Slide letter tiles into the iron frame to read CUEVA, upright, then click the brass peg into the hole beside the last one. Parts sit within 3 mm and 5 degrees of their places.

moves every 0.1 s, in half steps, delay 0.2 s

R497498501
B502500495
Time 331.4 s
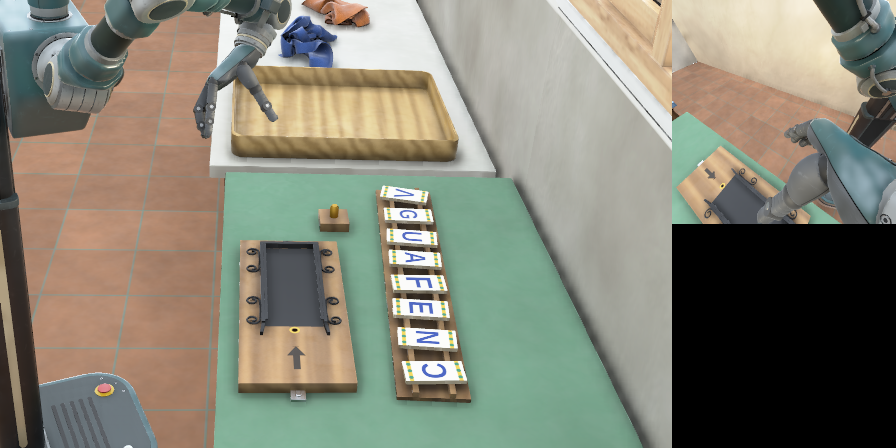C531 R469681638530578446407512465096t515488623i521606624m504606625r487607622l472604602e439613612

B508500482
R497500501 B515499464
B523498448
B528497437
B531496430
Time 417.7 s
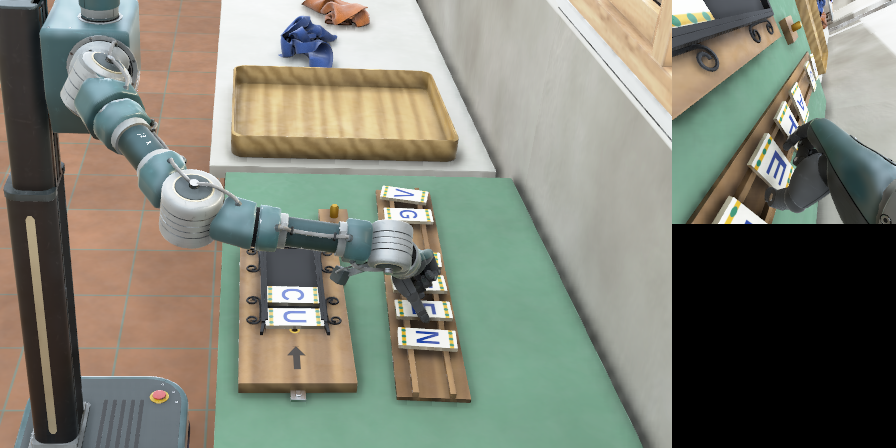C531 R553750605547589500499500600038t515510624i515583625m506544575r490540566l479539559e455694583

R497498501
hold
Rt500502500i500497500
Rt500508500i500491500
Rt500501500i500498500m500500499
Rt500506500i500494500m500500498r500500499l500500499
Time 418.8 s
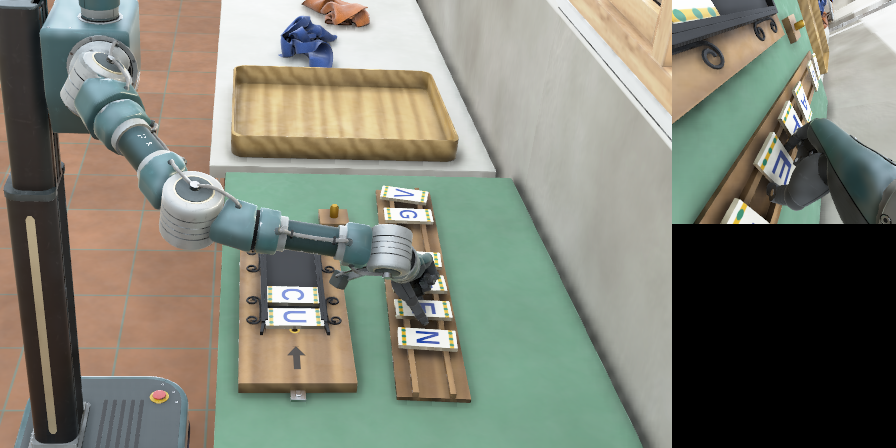C531 R553752605547588500499500600029t515516624i515577625m506544572r490540563l479539557e455694583

R492438497i502485497m500500497r500500497l500500498
R479426493500498500500m500500497r500501497l500500498e488468481
R453434477e462464465
R423452460500498500500m500500497r500501498l500501498
R404476449
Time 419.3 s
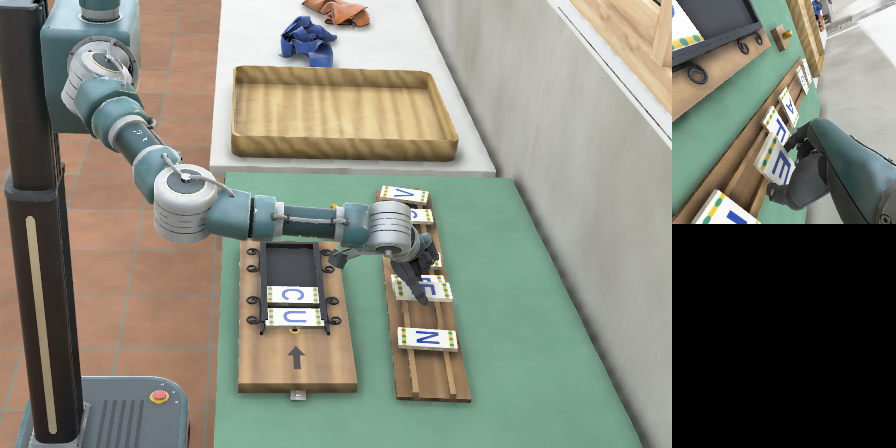C531 R551739604547588501498500600029t515516625i516576625m506544567r490540559l479540553e453690581

R396492446502498501500
R396500446t501516497m500501498r500501499l500501499
R396500446499496502500
R394500445
R394500445r500501499
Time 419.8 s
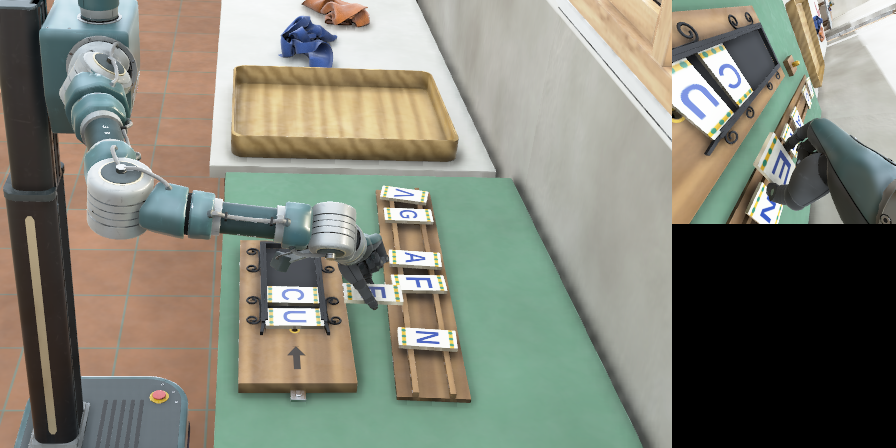C531 R526735590547588501497500600029t515516624i516576625m506544563r490541557l478541552e430682568

R396506446502498501500
R406514449
R431536462500498500500
R458552476499498502500
R481554489499498502500
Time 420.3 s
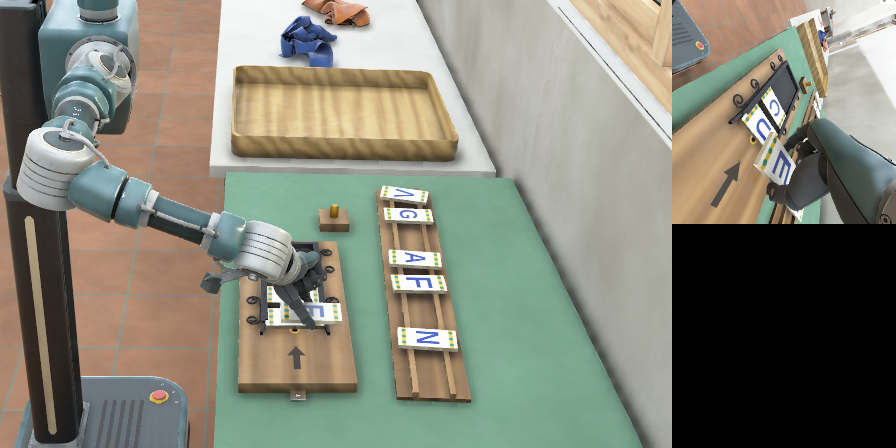C531 R501736576547588502495500600029t515516624i516576625m506545563r490542556l478541551e409669564

R493542495
R498522499
hold
R497498501
hold
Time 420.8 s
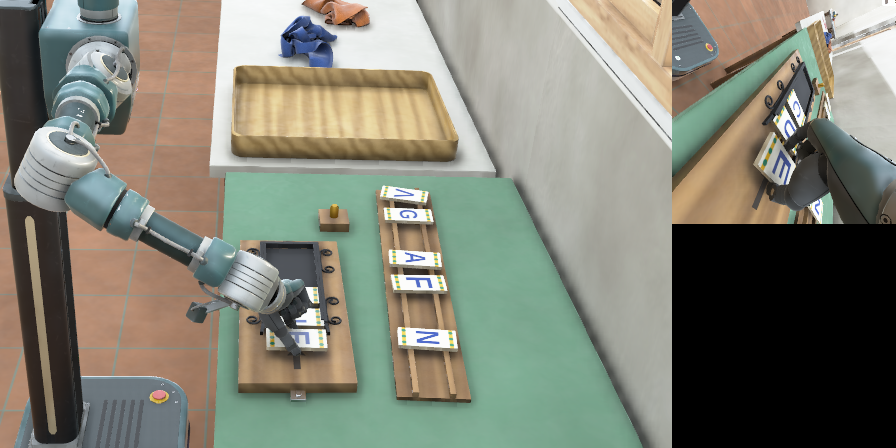C531 R498747574546589503494500600029t515516624i516576625m506545563r490542556l478541551e409669564

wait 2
R498502506
R499506508
R499508508
R498506506
hold
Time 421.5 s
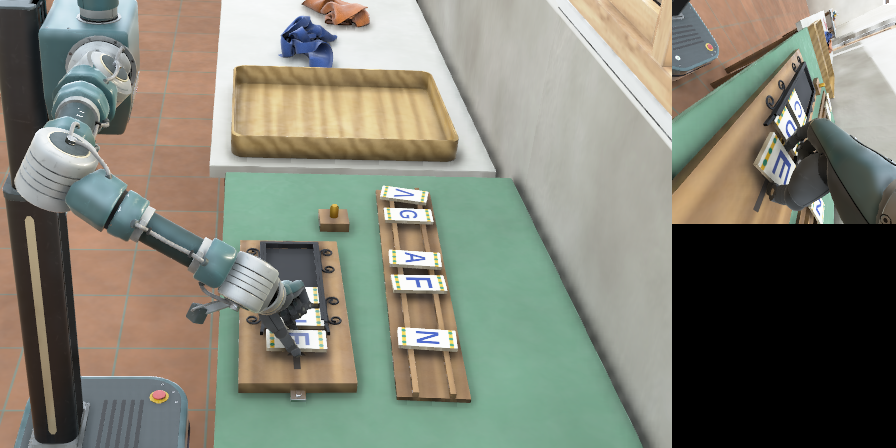C531 R498748574546589502494500600029t515516624i516576625m506545563r490542556l478541551e409669564

R497500503
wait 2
Rt500508499i500493499
Rt500501500i501500500
Rt500499500i500501500
Rt500499500i500502500
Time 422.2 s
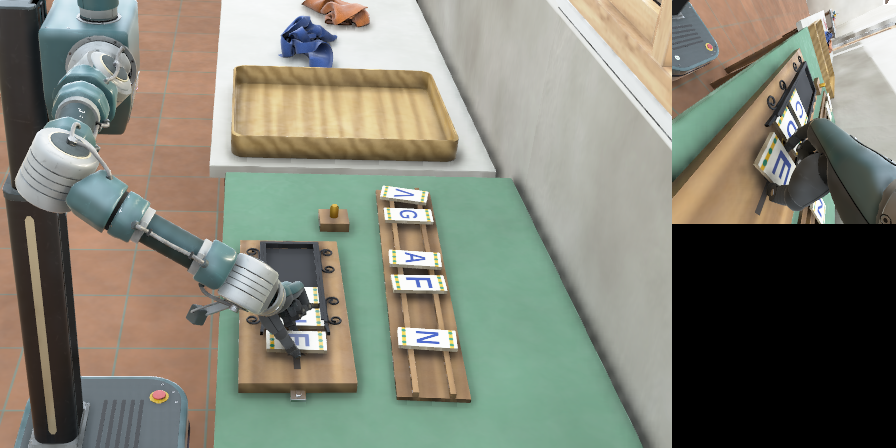C531 R498749574546589503494500600029t515516624i515576625m506545563r490542556l478541551e410669564

Rt500498500i500502500
Rt500498500i500503500
Rt500497500i501504500
Ri501504500
hold
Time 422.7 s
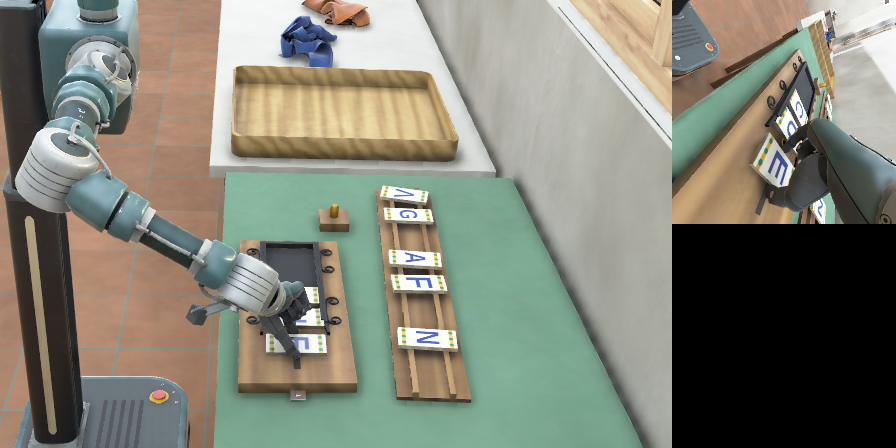C531 R498749574546589503494500600033t515513624i515578625m506545563r490542556l478541551e410669564

hold
R499500508500500500500
R498498516504500499500
R496498528506500500500
R495498537508500501500
R496496547506500500500i499499500
